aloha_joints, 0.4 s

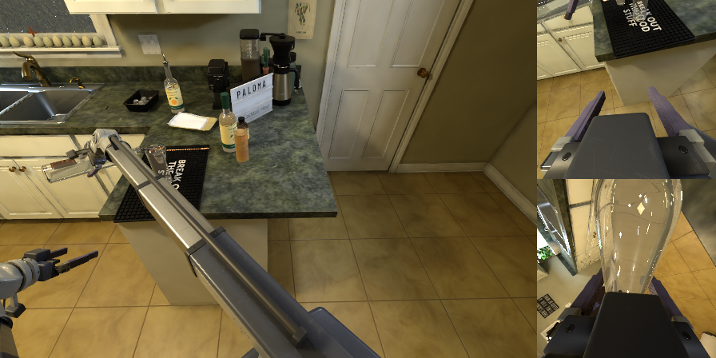R joints 2 226 212 28 -49 81, 1048 -116 94, 67 34 -66, -74 19 -65, 68. L joints 0 36 63 41 -63 -63, 661 36 93, 46 -58 -67, -79 -62 -1, 80. Torso joints 678. Camera 20 -60 721, 51 -53 -68, -72 -69 0
[0.008, 0.036, 0.063, 0.716, -1.096, -1.100, 1.00, 0.031, 0.226, 0.212, 0.494, -0.853, 1.408, 0.86, 0.678]

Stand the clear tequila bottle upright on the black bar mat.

[0.009, 0.036, 0.062, 0.716, -1.095, -1.101, 1.00, -0.001, 0.237, 0.223, 0.277, -0.957, 1.511, 0.73, 0.678]
